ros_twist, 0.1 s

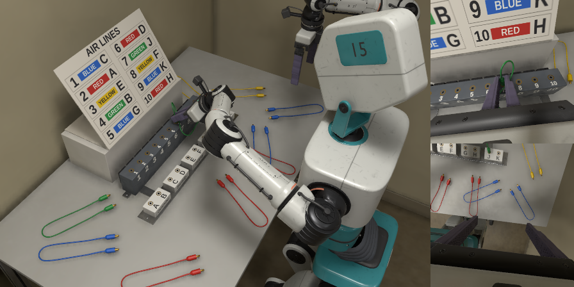R 307 -317 304, 0 0 -100, 0 -100 0, 128. L 669 -73 114, 74 1 -68, 1 -100 0, 13. Base. Camera -19 857 1173, 34 -60 -72, -87 -50 1

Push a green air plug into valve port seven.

right_twist: {linear: {x: 0.000, y: 0.000, z: 0.000}, angular: {x: 0.00, y: 0.00, z: 0.00}}
right_gripper: {position: 0.128}
left_twist: {linear: {x: -0.003, y: 0.002, z: -0.019}, angular: {x: 0.00, y: 0.05, z: 0.00}}
left_gripper: {position: 0.000}
cmd_vel: {linear: {x: 0.000, y: 0.000}, angular: {z: 0.00}}
